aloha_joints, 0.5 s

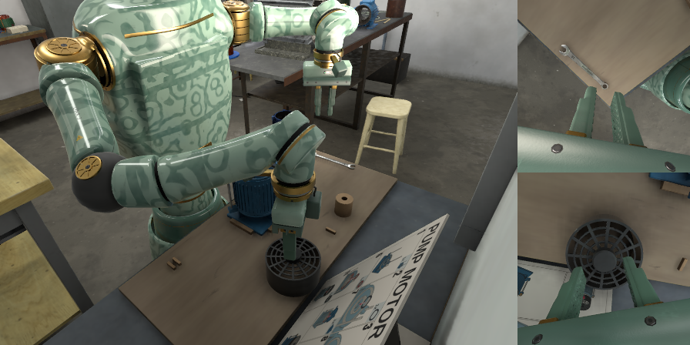R joints 79 25 -65 79 113 -127 68, 570 -156 104, 0 0 -100, -42 91 0, 45. L joints 94 50 -76 122 135 -124 -120, 419 200 187, 0 -1 -100, -82 -57 1, 19. Torso joints 283. Base. Camera 802 -494 553, -54 60 -58, 77 64 -5
[1.632, 0.867, -1.326, 2.129, 2.356, -2.163, -2.099, 0.17, 1.370, 0.436, -1.127, 1.387, 1.966, -2.211, 1.188, 0.41, 0.283, 0.000, 0.000, 0.000]

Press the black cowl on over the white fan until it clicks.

[1.627, 0.867, -1.325, 2.128, 2.351, -2.162, -2.101, 0.17, 1.333, 0.424, -1.097, 1.384, 1.925, -2.214, 1.179, 0.41, 0.284, 0.000, 0.000, 0.000]
